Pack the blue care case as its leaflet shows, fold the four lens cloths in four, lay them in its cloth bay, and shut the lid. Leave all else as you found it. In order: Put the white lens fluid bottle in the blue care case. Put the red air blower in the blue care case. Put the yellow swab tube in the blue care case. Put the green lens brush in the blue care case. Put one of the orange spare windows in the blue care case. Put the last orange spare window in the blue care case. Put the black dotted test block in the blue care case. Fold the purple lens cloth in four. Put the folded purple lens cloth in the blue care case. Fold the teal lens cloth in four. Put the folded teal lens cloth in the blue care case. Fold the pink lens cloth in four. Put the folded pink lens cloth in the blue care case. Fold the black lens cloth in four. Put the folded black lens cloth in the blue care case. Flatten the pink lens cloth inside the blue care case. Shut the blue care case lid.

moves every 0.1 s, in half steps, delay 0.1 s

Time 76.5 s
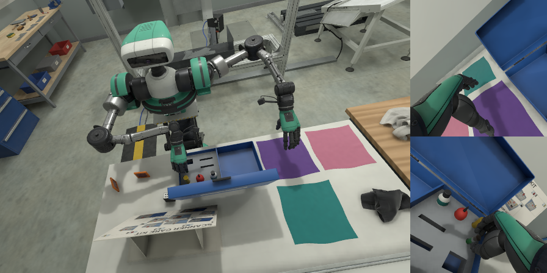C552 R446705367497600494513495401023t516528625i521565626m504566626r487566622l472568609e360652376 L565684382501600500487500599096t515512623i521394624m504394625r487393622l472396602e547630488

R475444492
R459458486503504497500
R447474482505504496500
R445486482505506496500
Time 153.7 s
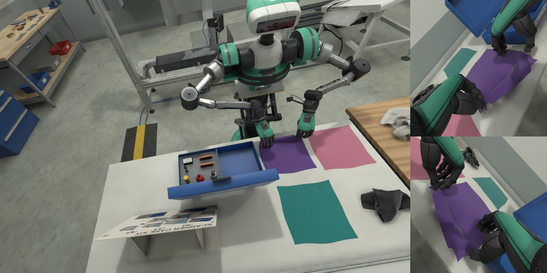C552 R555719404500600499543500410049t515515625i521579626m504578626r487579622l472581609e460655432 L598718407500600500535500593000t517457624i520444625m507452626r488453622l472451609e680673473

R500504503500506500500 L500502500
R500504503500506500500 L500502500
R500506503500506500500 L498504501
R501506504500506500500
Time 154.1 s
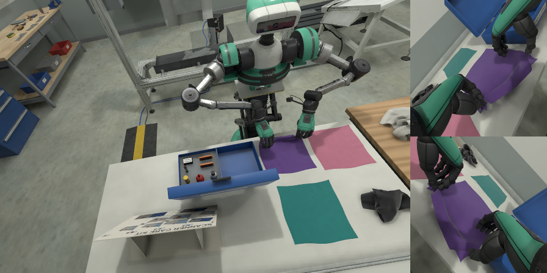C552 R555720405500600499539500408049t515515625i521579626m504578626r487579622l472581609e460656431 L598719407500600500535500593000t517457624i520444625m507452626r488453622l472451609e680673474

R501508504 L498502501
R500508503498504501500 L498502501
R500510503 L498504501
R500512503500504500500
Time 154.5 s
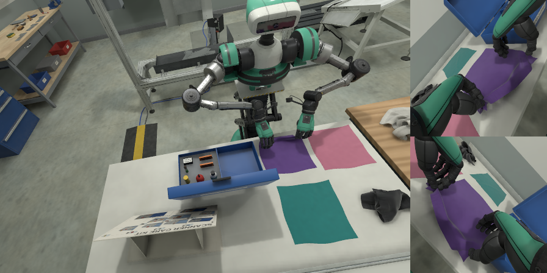C552 R555721405499600499536499407049t515515625i521579626m504578626r487579622l472581609e461657430 L597720407500600500535500593000t517457624i520444625m507452626r488453622l472451609e680674474

R500514503 L498502501
R498516501500504500500 L498502501
R498516501 L498504501
R498516501
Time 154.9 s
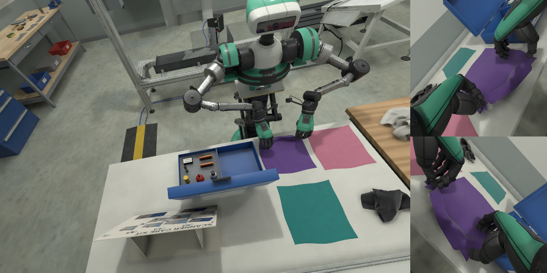C552 R555724406499600499534499406049t515515625i521579626m504578626r487579622l472581609e462659430 L597720407500600500535500593000t517457624i520444625m507452626r488453622l472451609e680674474

R500512500499502498500 L498502501
R501510502
hold
hold
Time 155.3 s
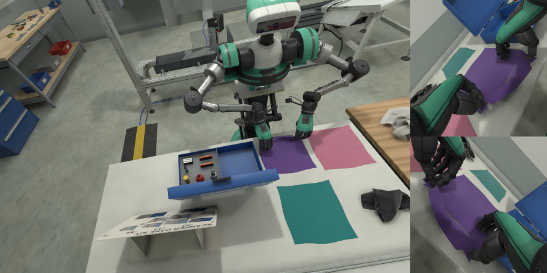C552 R555726406500600499533499405049t514515624i521579626m504578626r487579622l472581609e462660430 L597721408500600500535500594000t517457624i520444625m507452626r488453622l472451609e680674474

L500500500
Rt501500500
L500500500
hold
Rt501504500i500495500m500495500r500495500l500497500
Rt501510500i500490500m500489500r500490500l500491500
R500504500t501512500i500487500m500487500r500488500l500489500
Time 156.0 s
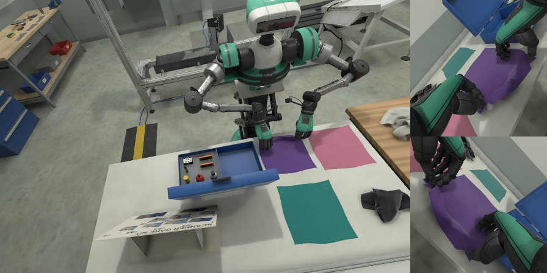C552 R555726406500600499533499405041t514518624i521574626m504573626r487574622l472577610e462660430 L597721408499600500535500593000t517457624i520444625m507452626r488453622l472451609e680674474

Rt501511500i500492500m500494500r500494500l500489500
Rt500506500i500494500m500495500r500494500l500496500
Rl500496500
Rt500504500
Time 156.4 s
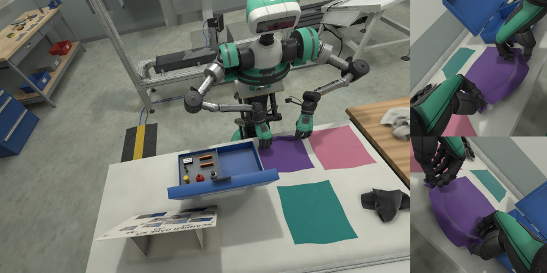C552 R555726406500600499533499405023t515527624i521564626m504564626r487565622l472568610e462660430 L597721408500600500535500593000t517457624i520444625m507452626r488453622l472451609e680674474

Rt501510498i500494499m500497499r500494500l500493500
Rt502520494i500488496m500494497r500493500l500493500
Rt502520493i499488496m500493497r500493500l500493500
Rt501507497i500495498m500496499
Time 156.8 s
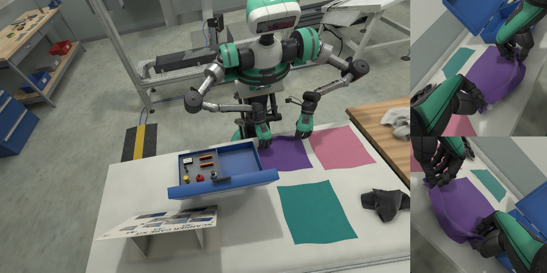C552 R555727406500600499533499405000t516542621i521555623m504558623r487558622l472560610e462660430 L597721408500600500535500593000t517457624i520444625m507452626r488453622l472451609e680674474

R498500501t500498501i500500501m500500501
Rt500496502i500501501r500499500l501499500
Rt499495502r500498500l501498500
hold
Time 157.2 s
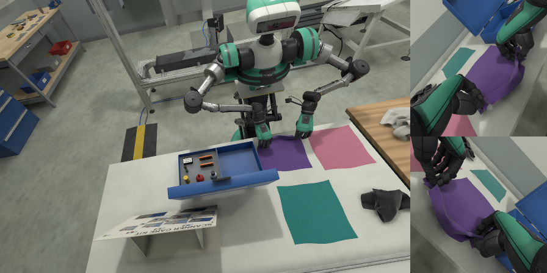C552 R555727406500600499533499406004t516538622i521556624m504558624r487555622l473557610e462660430 L597721408500600500535500593000t517457624i520444625m507452626r488453622l472451609e680674474

Rt500496502i500501501r500498500l500498500
Rm500500501
Rt500496501
Rt500497501m500499501r500499500l500499500
Rt500498500m500499500r500498500
R500502500t500504499i500497499m500498499
R500500500t501510497i500494498m500496499l500499500
Rt501514495i500492497m500496498
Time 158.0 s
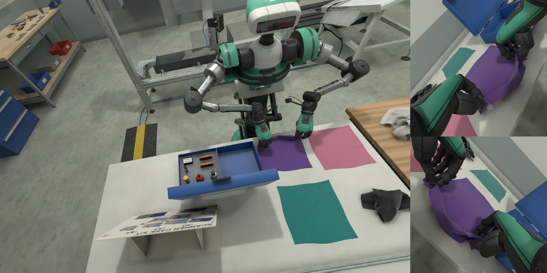C552 R555727406500600499533499406003t515538623i521554624m504557625r487552622l472554610e462660430 L597721408500600500535500593000t517457624i520444625m507452626r488453622l472451609e680674474

Rt501511496i500494498m500497499
Rm500498499
hold
Ri499493498m500498500r500499500l500499500
Rt501510497
Rm500497499
R500496500t501511496i500492497r500499500l500499499 L500498500
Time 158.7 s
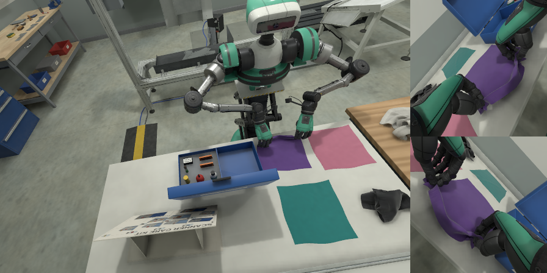C552 R555727406500600499533499406000t516541622i521554625m504553624r487551622l472553610e462660430 L597721408500600500535500593000t517457624i520444625m507452626r488453622l472451609e680674474

R499490498t501512496m500497499r500498500l500498500 L502496499
R499482496501498502500 L502492499
R499478493501496502500 L504490499
R499476493500496500500i499491497m501496499 L504488499
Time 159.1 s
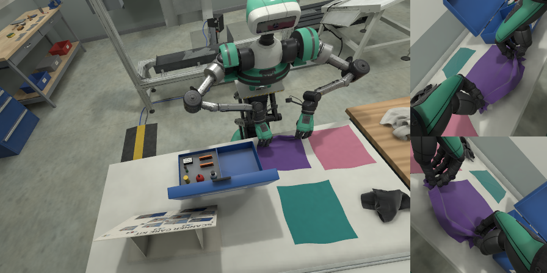C552 R555724405499600499534499406000t516542623i522554625m504553624r487549622l472551610e462658430 L597720407500600500536500593000t517457624i520444625m507452626r488453622l472451609e680674474

R500476494500496500500 L504488499
R500476494500496500500i499490497l500499500 L502488499
R500476494500494500500t501513495r500499500 L502488499
R499476493m500496498 L504488499
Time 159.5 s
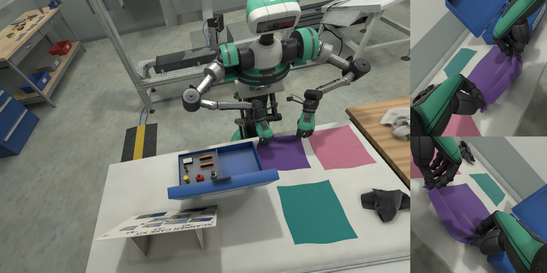C552 R555719404500600499537499407000t516541623i522553625m505552625r487548622l472550610e461656431 L598717407499600500536500593000t517457624i520444625m507452626r488453622l472451609e680673473

R498478494503496500500 L504490499
R499482496i498490496 L503492500
R500490497500498500500l501499500 L500494500
R500496500i499490496
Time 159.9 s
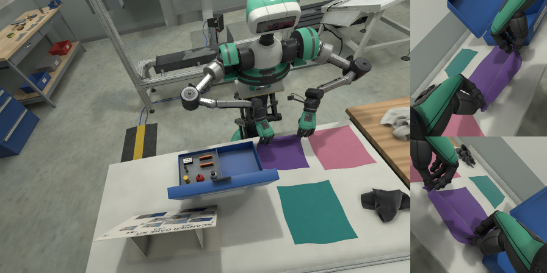C552 R555716403499600500539500408000t515541623i521553625m504552625r487548622l472550610e460654431 L599716407500600500535500594000t517457624i520444625m507452626r488453622l472451609e681672474

hold
L500500500
hold
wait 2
R502490490 L501490492
